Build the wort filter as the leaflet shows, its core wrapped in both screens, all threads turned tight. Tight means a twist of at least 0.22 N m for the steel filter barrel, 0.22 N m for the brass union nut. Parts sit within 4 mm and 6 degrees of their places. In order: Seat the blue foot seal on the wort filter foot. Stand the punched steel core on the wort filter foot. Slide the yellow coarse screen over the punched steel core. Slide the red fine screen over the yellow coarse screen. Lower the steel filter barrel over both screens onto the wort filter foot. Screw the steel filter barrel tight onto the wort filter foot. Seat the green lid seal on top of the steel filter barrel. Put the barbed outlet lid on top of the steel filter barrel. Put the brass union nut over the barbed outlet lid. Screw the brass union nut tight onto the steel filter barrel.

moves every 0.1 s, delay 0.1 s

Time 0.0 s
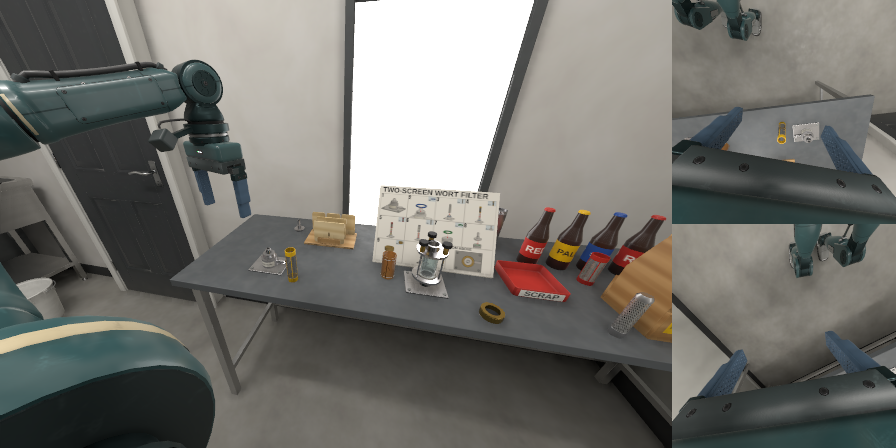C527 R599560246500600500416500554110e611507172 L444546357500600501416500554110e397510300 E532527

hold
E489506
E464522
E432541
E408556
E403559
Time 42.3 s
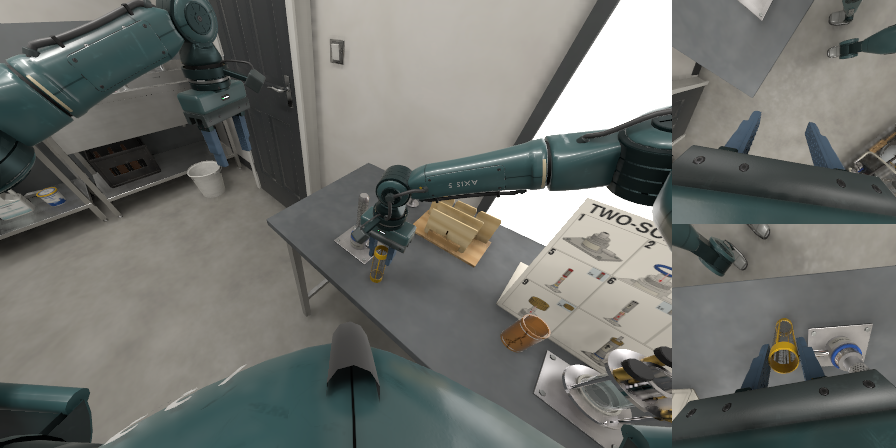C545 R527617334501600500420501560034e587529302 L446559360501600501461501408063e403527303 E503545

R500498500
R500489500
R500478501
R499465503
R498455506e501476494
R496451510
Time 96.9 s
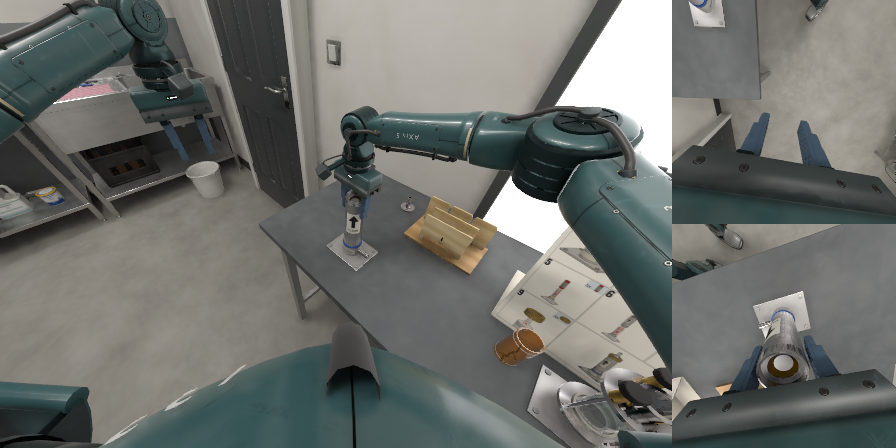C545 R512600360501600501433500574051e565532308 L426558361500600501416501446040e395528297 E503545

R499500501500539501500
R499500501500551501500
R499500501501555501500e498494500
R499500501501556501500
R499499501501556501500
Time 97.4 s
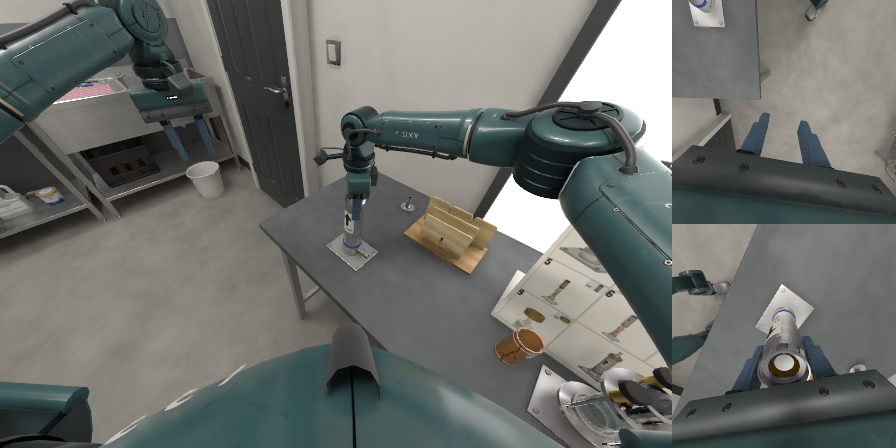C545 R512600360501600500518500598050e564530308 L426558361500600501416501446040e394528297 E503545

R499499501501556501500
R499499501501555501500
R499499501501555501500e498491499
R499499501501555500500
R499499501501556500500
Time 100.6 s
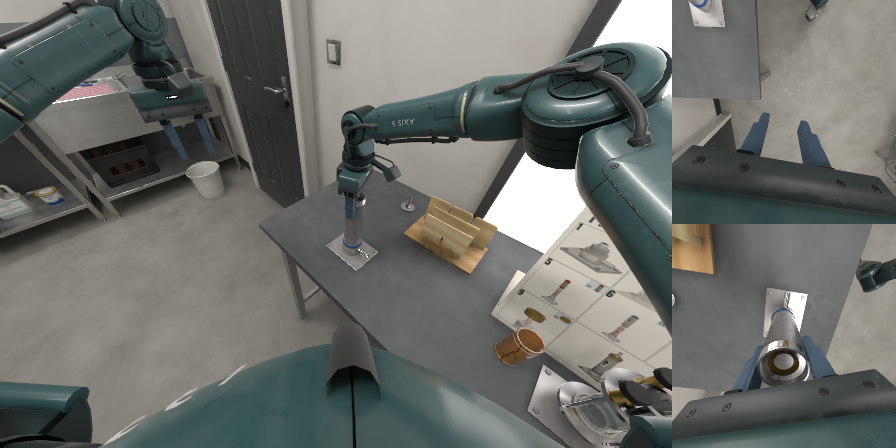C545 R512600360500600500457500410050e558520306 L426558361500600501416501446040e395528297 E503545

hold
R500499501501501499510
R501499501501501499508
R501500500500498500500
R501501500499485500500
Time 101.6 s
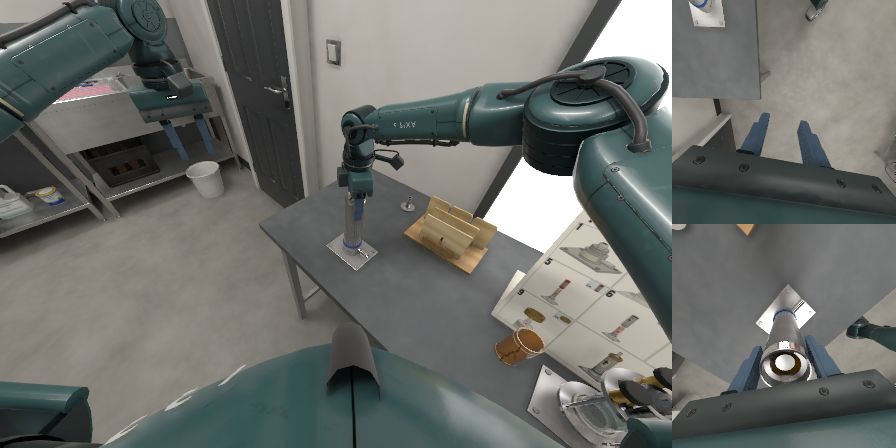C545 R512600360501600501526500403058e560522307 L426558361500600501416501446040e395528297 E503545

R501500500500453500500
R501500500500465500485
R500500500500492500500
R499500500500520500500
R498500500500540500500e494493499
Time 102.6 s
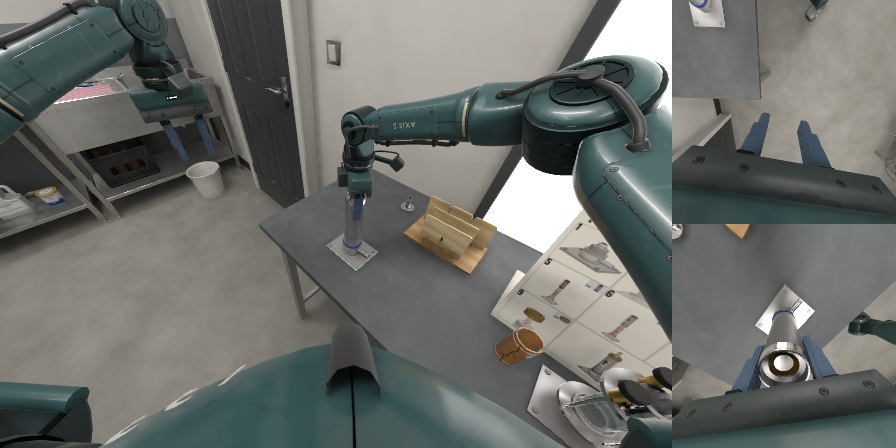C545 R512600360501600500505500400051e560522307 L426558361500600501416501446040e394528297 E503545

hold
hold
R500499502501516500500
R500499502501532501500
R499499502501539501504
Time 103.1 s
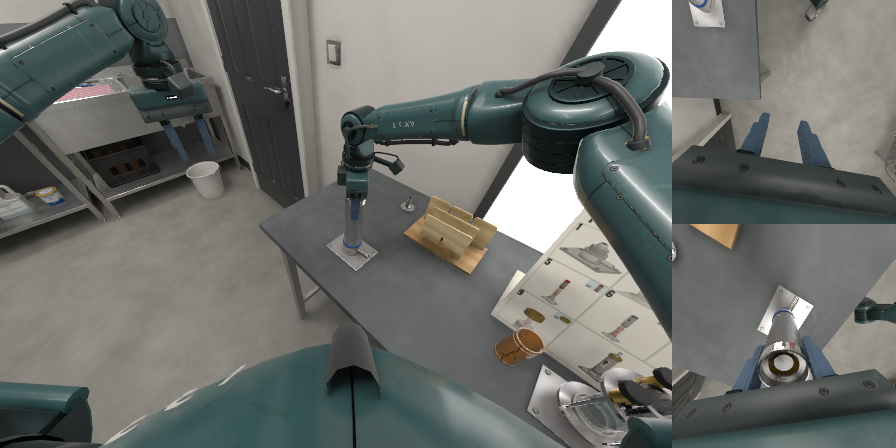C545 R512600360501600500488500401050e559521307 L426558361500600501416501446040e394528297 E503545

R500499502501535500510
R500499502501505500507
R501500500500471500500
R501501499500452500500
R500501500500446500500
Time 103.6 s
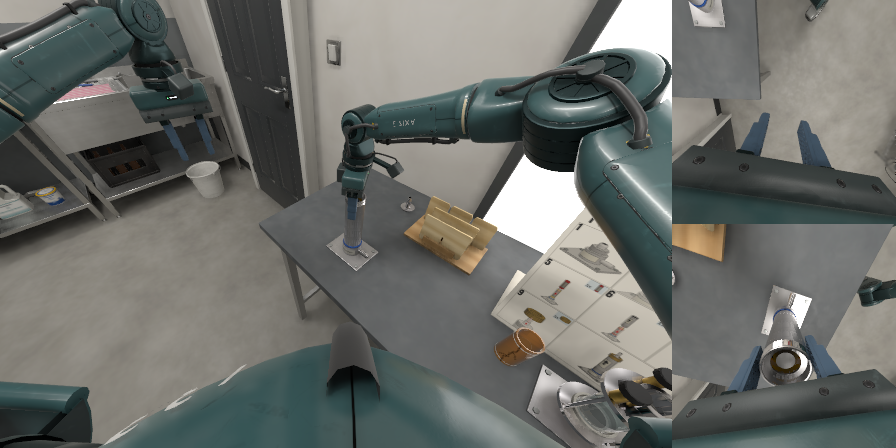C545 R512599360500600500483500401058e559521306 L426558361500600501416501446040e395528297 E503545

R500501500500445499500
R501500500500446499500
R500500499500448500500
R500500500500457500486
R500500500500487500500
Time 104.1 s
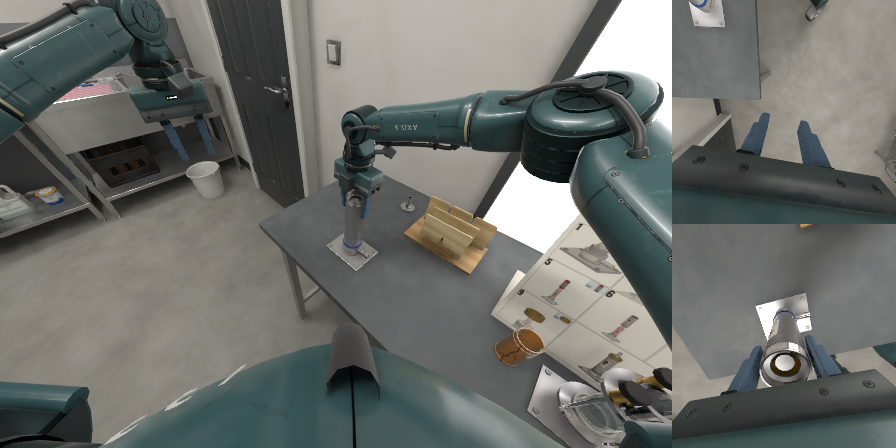C545 R512600360500600500574500433056e562525307 L426558361500600501416501446040e394528297 E503545

R500500501500520500500e498495498
R499500501500542500500
R498500501500551500500
R498500501500549501492
R499499501501540500500
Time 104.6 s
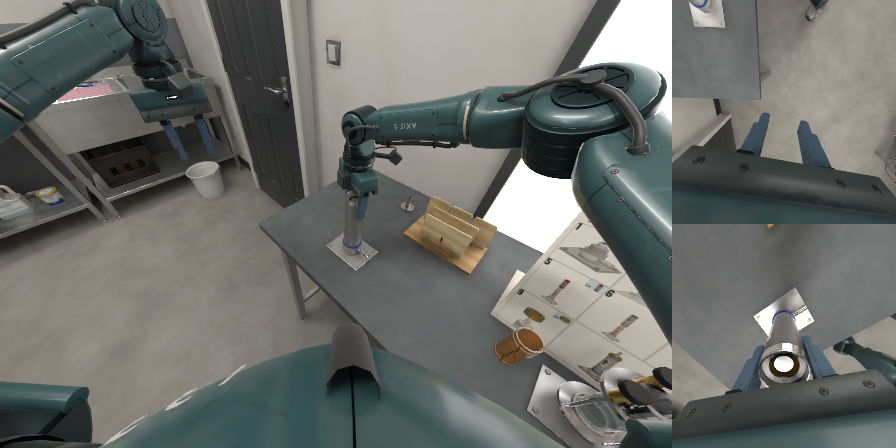C545 R512600360501600500532500405050e560523307 L426558361500600501416501446040e394528297 E503545

R498499502500524500500
hold
R499499502
R499499502501502500500
hold
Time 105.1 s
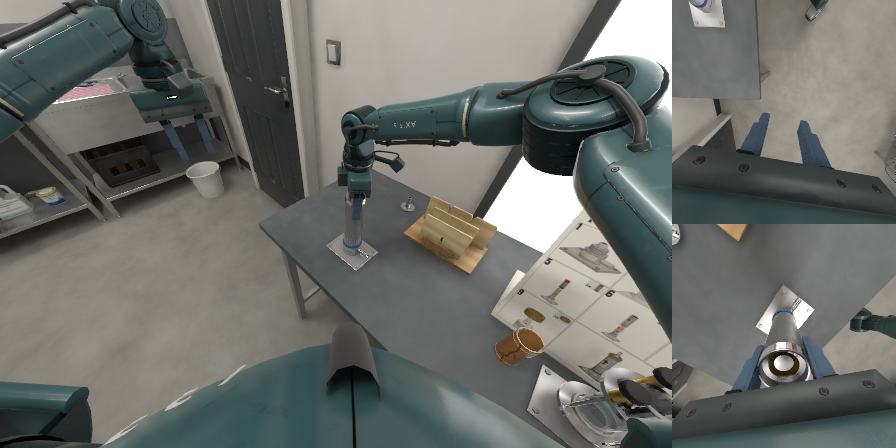C545 R512600360501600500506500400051e560522307 L426558361500600501416501446040e394528297 E503545

hold
hold
hold
R499499502501517501500
R499499502501534501500
R499499502501541501504
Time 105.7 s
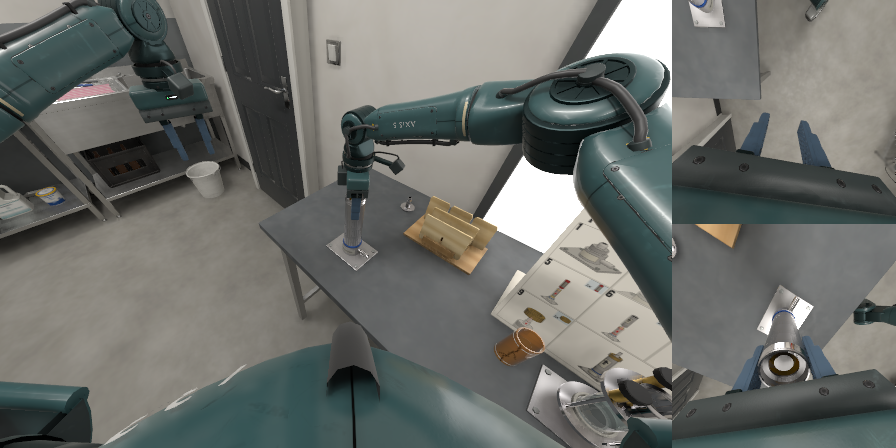C545 R512600360501600500489500401050e560522307 L426558361500600501416501446040e394528297 E503545

R500499502501537500510
R501500502500506499507
R500501500500472500500
R500501499500453500500
R501500499500447499500e502503501
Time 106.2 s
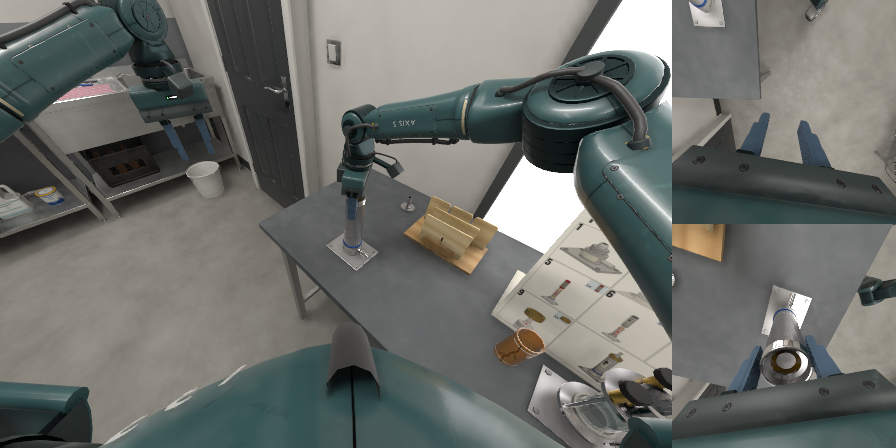C545 R512599360500600501483501402058e559521307 L426558361500600501416501446040e395528297 E503545

R500500500500445499500
R500500500500445500500
R501501500500449500500
R501501500500458500486
R500500500500487500500
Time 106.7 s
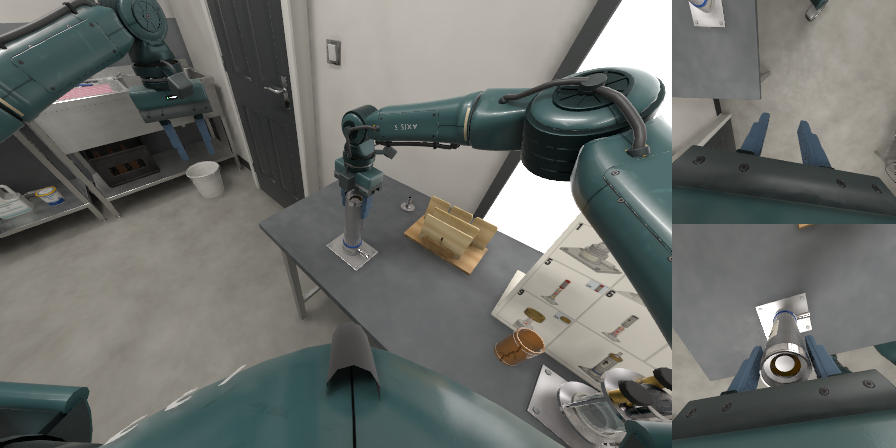C545 R512600360500600501572500431058e561524307 L426558361500600501416501446040e394528297 E503545

R499500500500519500500
R499500501500541500500
R498499500500551500500
R497499500500548501492
R498499501500538500500
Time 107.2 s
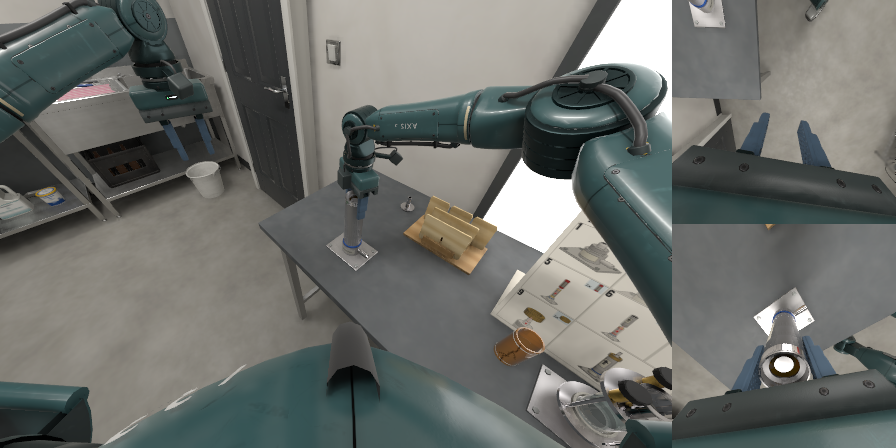C545 R512600360500600500532500405050e561523307 L426558361500600501416501446040e394528297 E503545

R499499502500523500500
R500499502501511500500
hold
hold
R500499502501524501490
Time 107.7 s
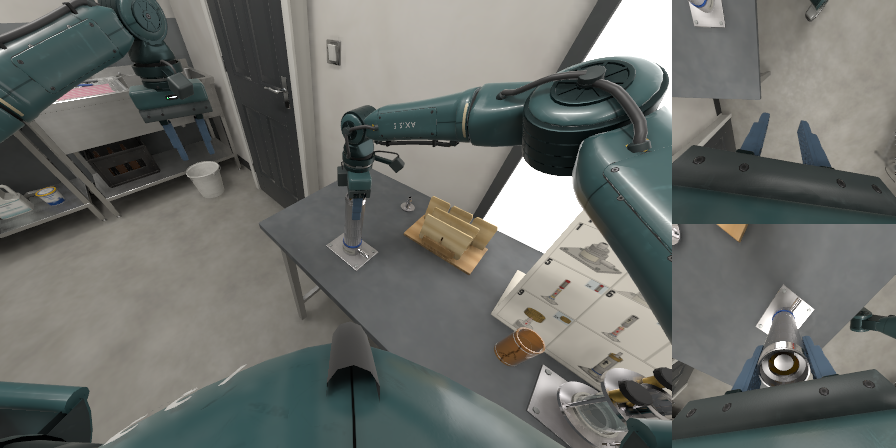C545 R512600360501600500505500400051e560522307 L426558361500600501416501446040e395528297 E503545

R500499502501542501500e495492499
R499499502501532500500
hold
hold
hold
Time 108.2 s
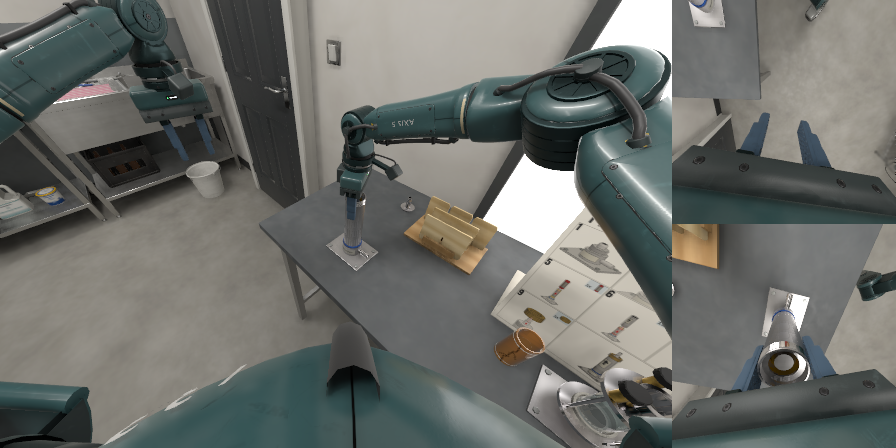C545 R512600360501600500466500406051e558520306 L426558361500600501416501446040e394528297 E503545

hold
hold
R500499502501501500513
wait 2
R500499499
R500490499
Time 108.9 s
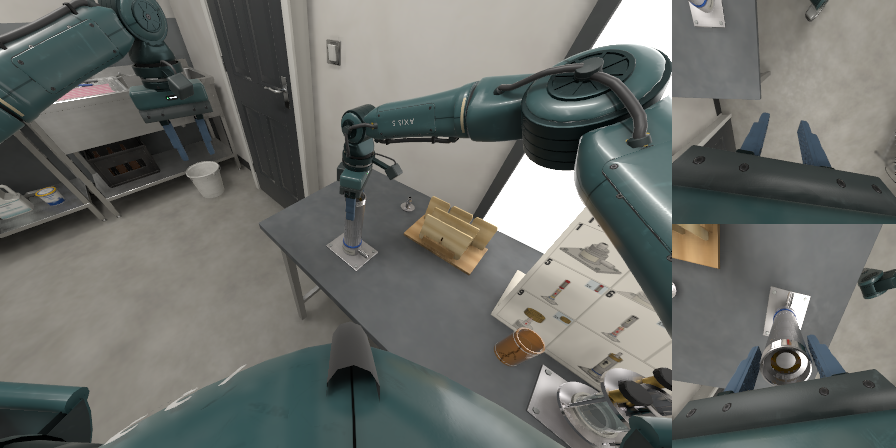C545 R512599360501600501465501406064e558520306 L426558361500600501416501446040e395528297 E503545

R500477500
R502464500
R506457499500501500500
R520461497499504500500
R536472496499507500460
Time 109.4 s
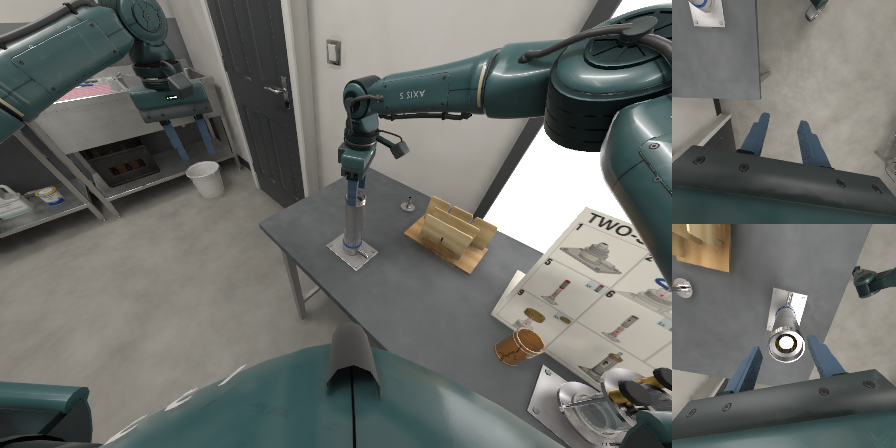C545 R513585360501600501465501406064e560513304 L426558361500600501416501446040e395528297 E503545

R546482496500509501460
R550487496500510500460
R551489496500511500460
R550489496500511500460
R551489496499511500500
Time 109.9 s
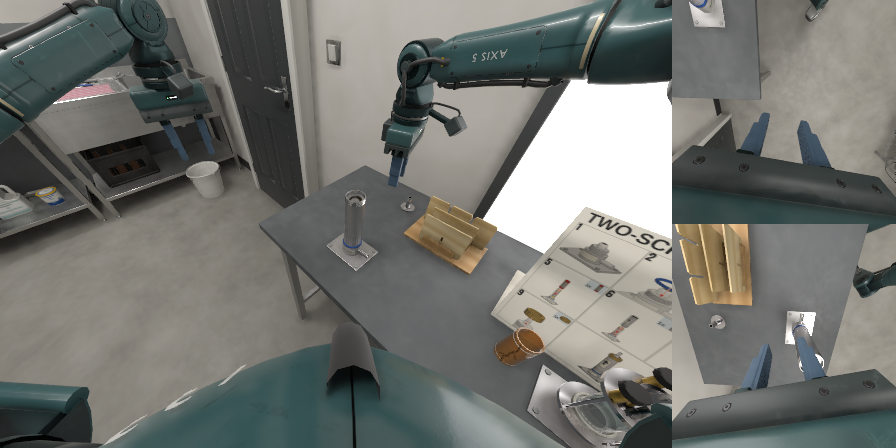C545 R537574358500600501449501414031e579505297 L426558361500600501416501446040e395528297 E503545

R550489496499511500500
R550489496500512499500e525493482
R550489495500512499500e524495482
R551489495500511500500e528504484
R551489496500511500500e527508485
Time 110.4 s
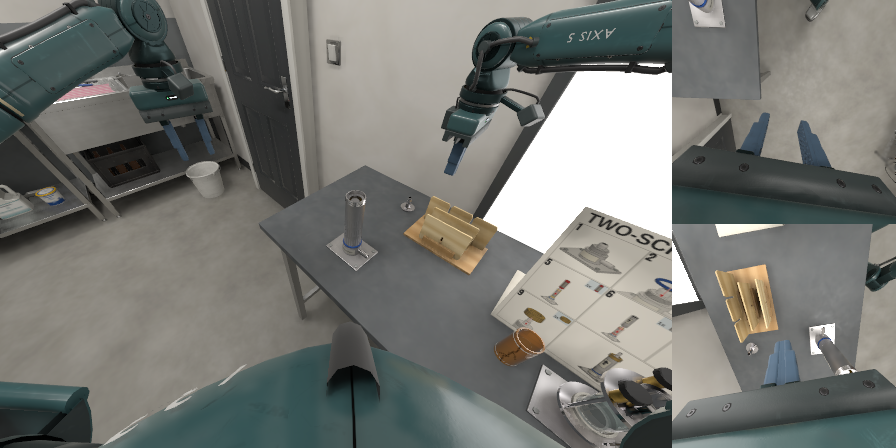C545 R565568356501600500432501427000e595502288 L426558361500600501416501446040e395528297 E503545

R551489496499512500500e524509486
R550488496499512500500e521509487
R550490495500511500500e518507488
R550490495500511499500e514506489
R549491496500511499500e513510492
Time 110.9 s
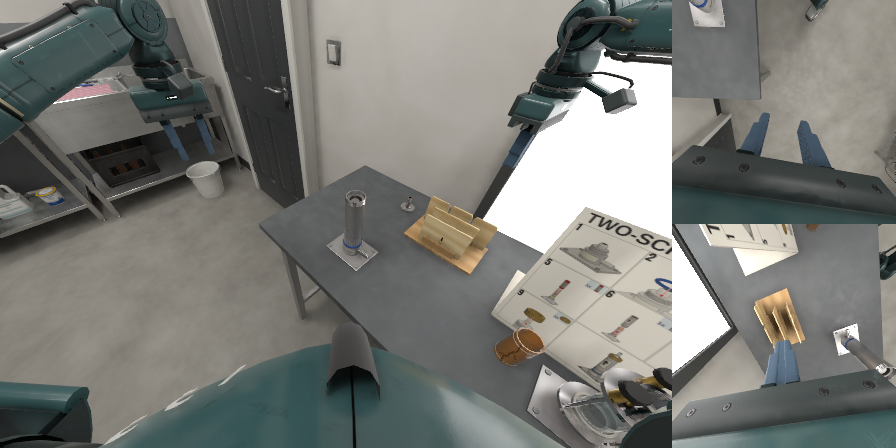C545 R592562354500600500417500444000e608506280 L426558361500600501416501446040e394528297 E503545

R546495496500509500500
R532507497500505500500
R516515499
R505512500
hold
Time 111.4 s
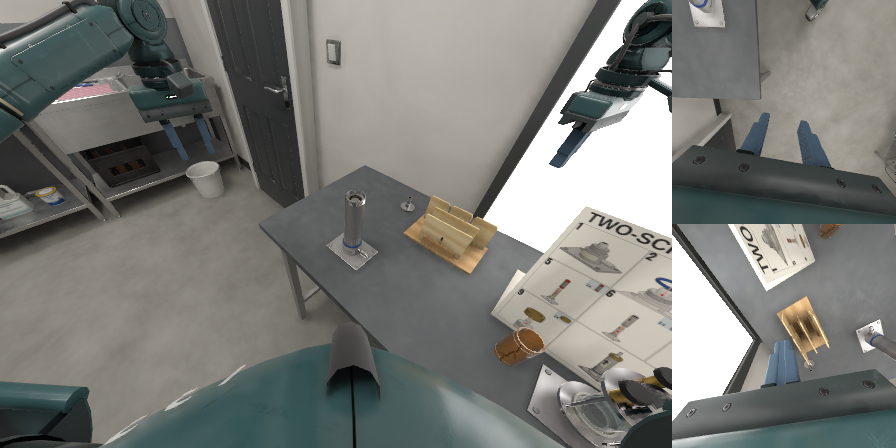C545 R612563352500600500411500455000e613511276 L426558361500600501416501446040e395528297 E503545

hold
hold
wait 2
R499500500
R499501500
hold
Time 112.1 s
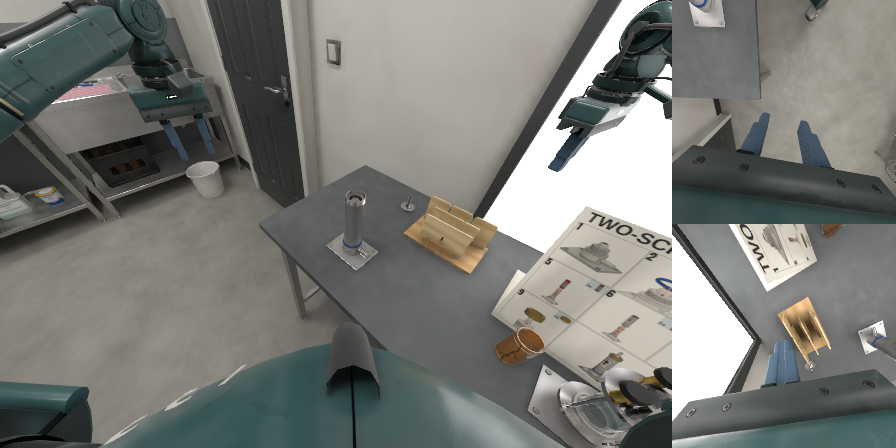C545 R612564352500600500411501454000e613511276 L426558361500600501416501446040e395528297 E503545

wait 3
B499498498
B498495497
B498493495
R501500500 B497491493
B496488491
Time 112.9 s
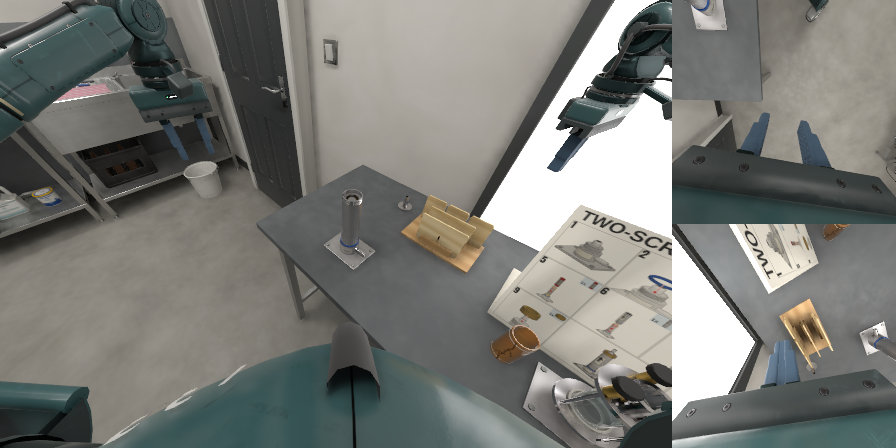C545 R612564352500600500411501455000e614511276 L426558361500600501416501446040e395528297 E503545

B495486490
B495484488
B494482487
B493480485
B492478484
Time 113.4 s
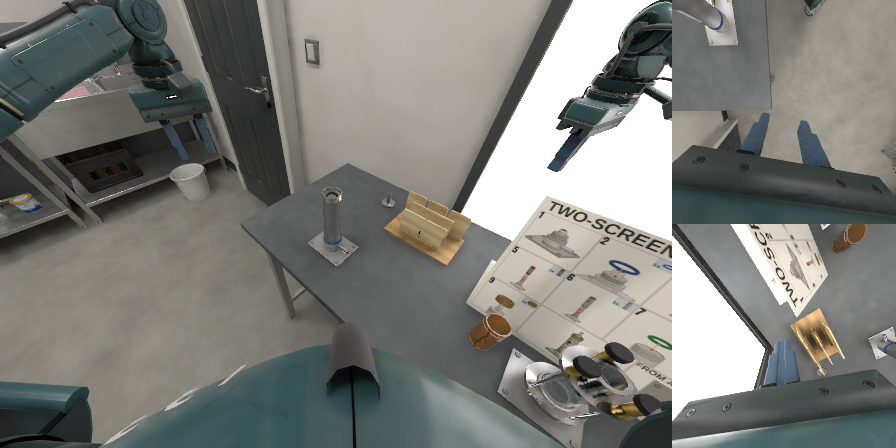C545 R612564352501600500411501454000e614511276 L426558361500600501416501446040e395528297 E503545

B492476482
B491474481
B491473479
B490471478
B489469477
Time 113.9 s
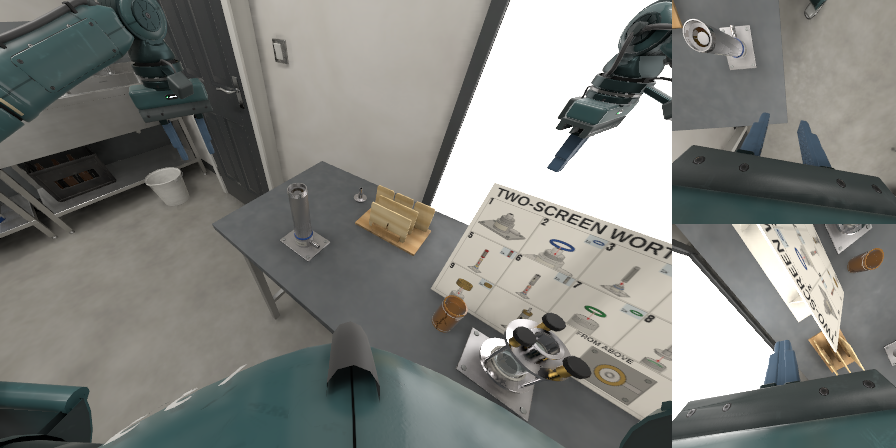C545 R612564352500600500411501454000e616511275 L426558361500600501416501446040e397528297 E503545

B489468477
B488467475
B488465474
B487464473
B487463473
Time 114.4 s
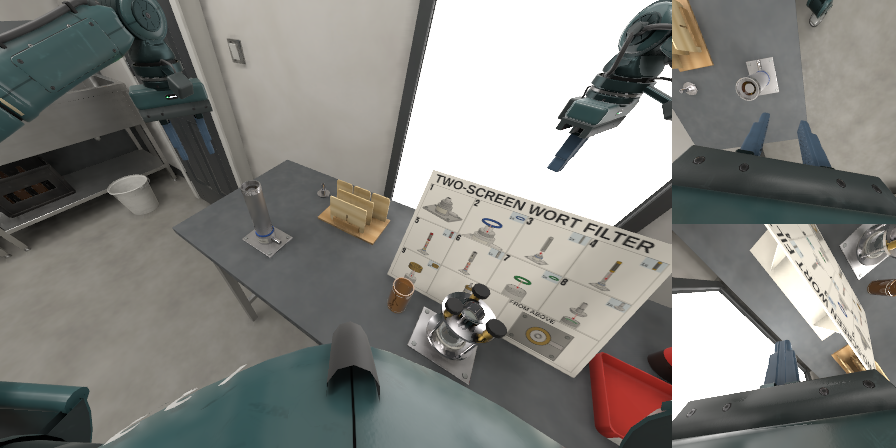C545 R612564352500600500411501454000e616511274 L426558361500600501416501446040e398528297 E503545

B487463472
B486462472
B486462471
B486461471
B486460470
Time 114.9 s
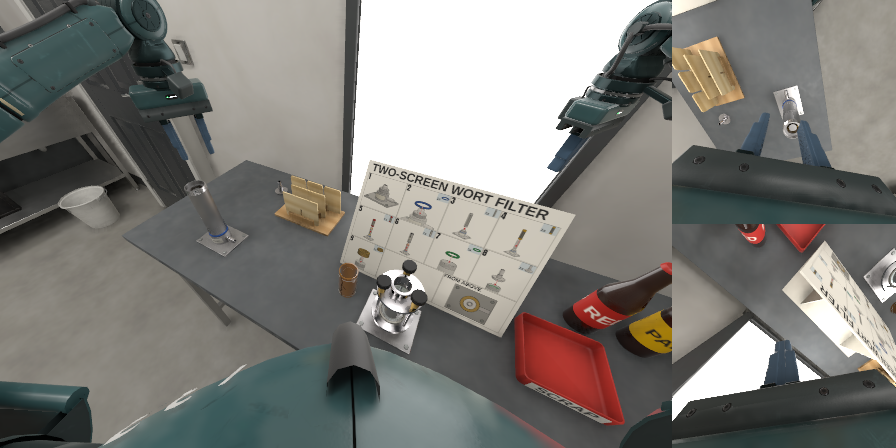C545 R612564352500600500411501454000e613511276 L426558361500600501416501446040e395528297 E503545

B486460470
B486460470
B486461471
B486461471
B486461471
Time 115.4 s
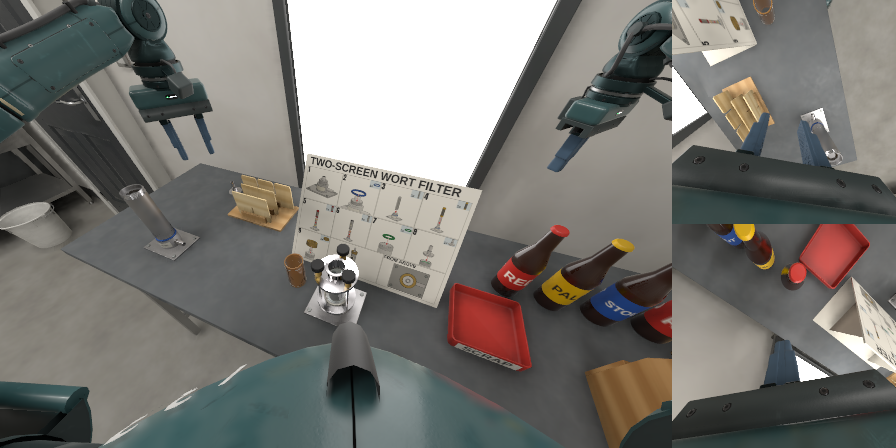C545 R612564352500600500411500454000e613511276 L426558361500600501416501446040e395528297 E503545

B486461471
B486462472
B487463473
B488464473
B488465473
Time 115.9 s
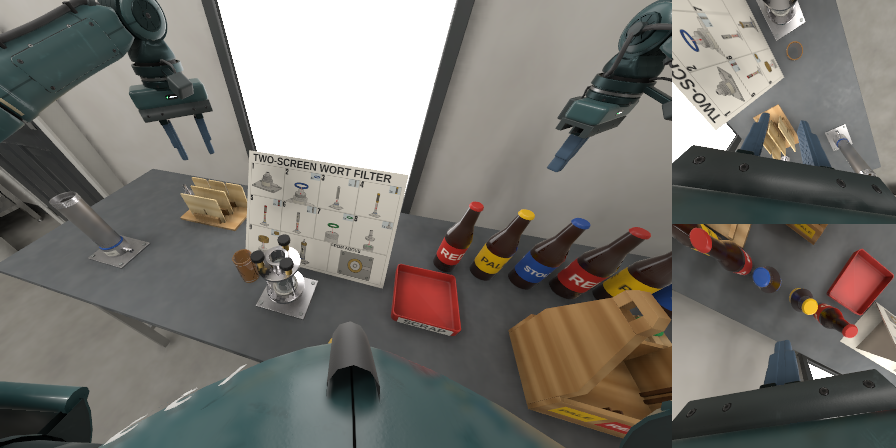C545 R612564352500600500411500454000e613511276 L426558361500600501416501446040e395528297 E503545

B488467475
B488468476
B489469477
B490470478
B490472479
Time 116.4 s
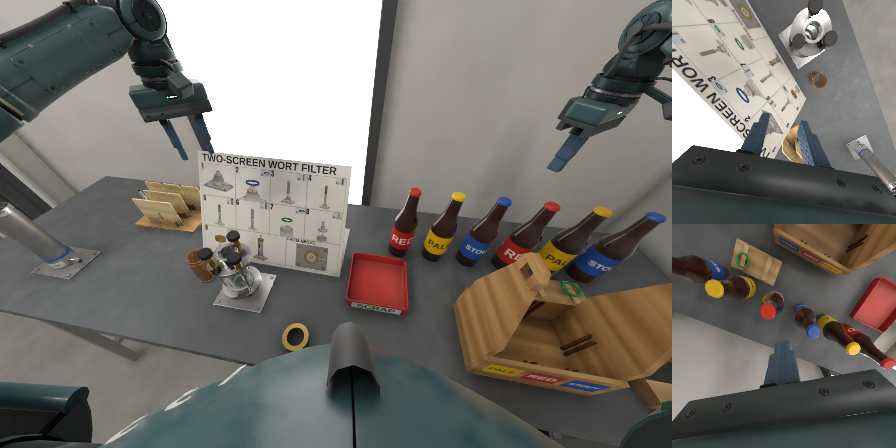C545 R612564352500600500411501454000e614511276 L426558361500600501416501446040e395528297 E503545

B491473480
B491475482
B492477483
B493480484
B494482486
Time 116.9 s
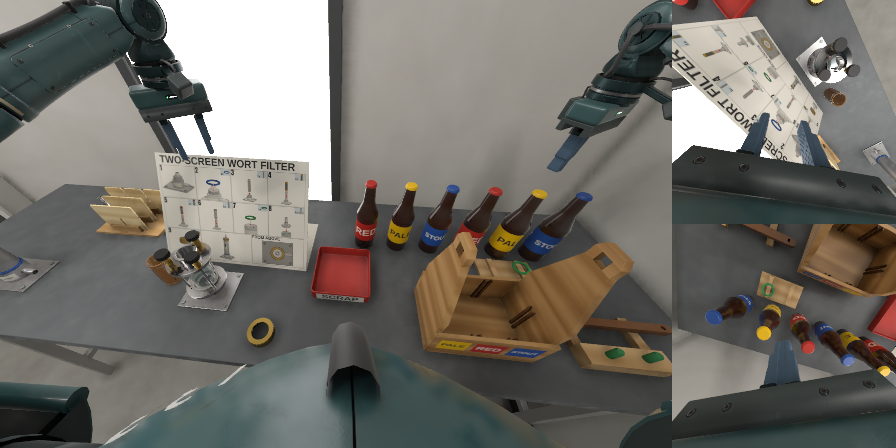C545 R612564352500600500411500454000e615511275 L426558361500600501416501446040e396528297 E503545

B494483488
B495485489
B496488491
B497490493
B497492494
